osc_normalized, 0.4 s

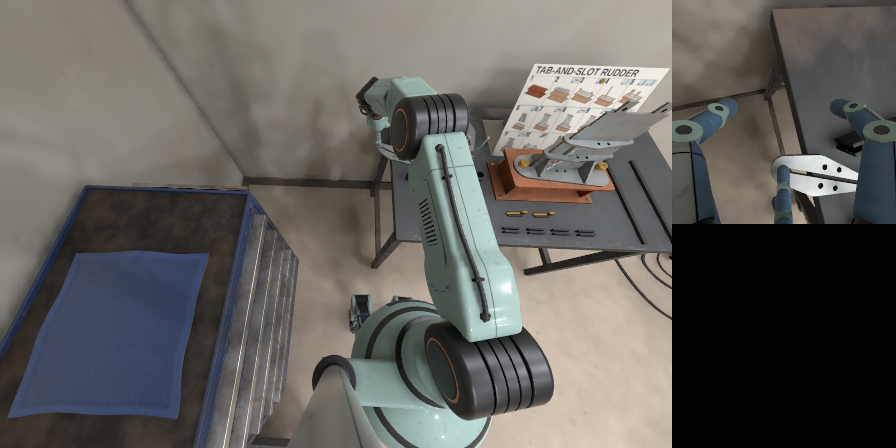R 726 59 807, 39 -31 -87, -65 -76 -2, 114, tips 0 -65 147, 56 33 146, -57 32 147. Base. Camera 29 213 1500, 37 2 -93, 5 -100 0

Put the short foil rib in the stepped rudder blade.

[-0.004, 0.000, 0.087, -0.007, 0.001, 0.007, -0.58, 0.000, 0.019, 0.000, -0.019, -0.010, 0.000, 0.013, -0.004, -0.004, 0.000, 0.000, 0.000]
